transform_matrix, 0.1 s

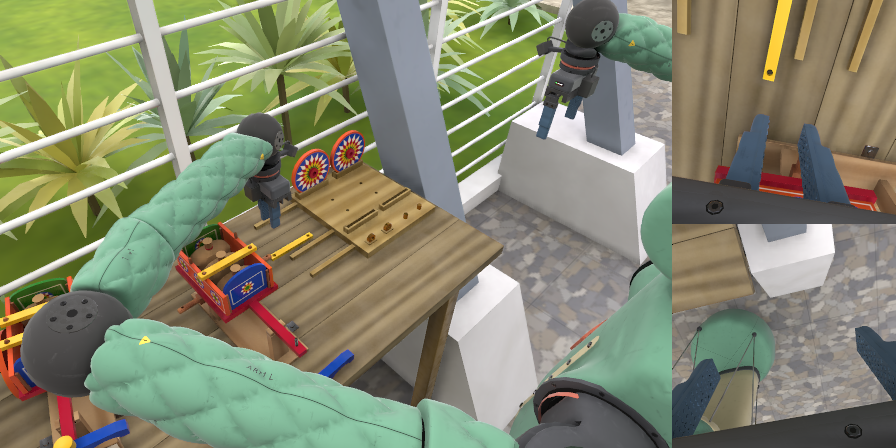R 450 -439 302, 0 0 -100, 0 -100 0, 110. L 785 93 131, 0 0 -100, -100 2 0, 25. Base. Camera 103 526 833, 54 -50 -67, -68 -73 0
right matrix: 1.000 0.000 -0.002 0.450 0.000 -1.000 0.000 -0.439 -0.002 0.000 -1.000 0.302; gripper: 0.110
left matrix: -0.016 -1.000 -0.004 0.785 -1.000 0.016 0.002 0.093 -0.002 0.004 -1.000 0.131; gripper: 0.025
base: 0.000 0.000 0.000

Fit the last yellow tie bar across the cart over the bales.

right matrix: 1.000 0.000 -0.002 0.450 0.000 -1.000 0.001 -0.440 -0.002 -0.001 -1.000 0.301
left matrix: -0.025 -1.000 -0.004 0.800 -1.000 0.025 0.003 0.062 -0.003 0.004 -1.000 0.095
